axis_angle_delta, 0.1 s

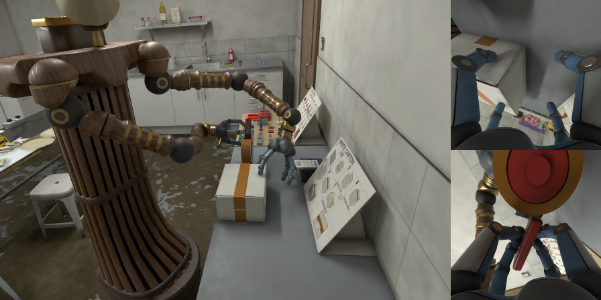R 435 494 956, 96 29 -3, -28 90 -34, 18, tips 0 -17 176, 23 13 174, 7 21 174, -10 -9 172. L 649 296 849, -13 -52 -84, 31 79 -53, 160, tips 0 89 179, 90 0 179, 0 -91 179, -90 1 179. Base. Camera 1067 -781 1544, -47 77 -43, 87 49 -7

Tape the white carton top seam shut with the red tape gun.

right position: 0.1 0.0 0.2; rotation: -0.88 0.28 0.39 0.6; gripper: 0.3; thumb: 0.0 2.2 -1.6; index: -3.1 -2.1 -2.1; middle: -0.2 -3.0 -2.1; ring: 2.9 1.6 -2.3
left position: 0.0 0.0 -0.3; rotation: 0.94 -0.29 0.20 1.3; gripper: 14.5; thumb: 0.0 0.0 0.0; index: 0.0 0.0 0.0; middle: -0.2 0.6 0.1; ring: 0.0 0.0 0.0
base: 0.0 0.0 0.0
